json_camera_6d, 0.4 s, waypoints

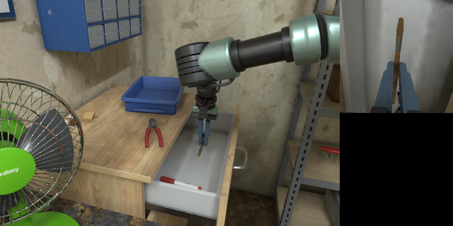R 117 101 909, 0 91 42, -95 -13 27, 8. Camera 558, 1 -91 -42
{"arm": {"position": [0.117, 0.101, 0.909], "rotation": [-0.300, 0.396, -0.868, -0.954, -0.128, 0.271], "gripper": 0.008}}

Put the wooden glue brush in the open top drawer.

{"arm": {"position": [0.116, 0.121, 0.918], "rotation": [-0.299, 0.397, -0.868, -0.954, -0.128, 0.270], "gripper": 0.000}}
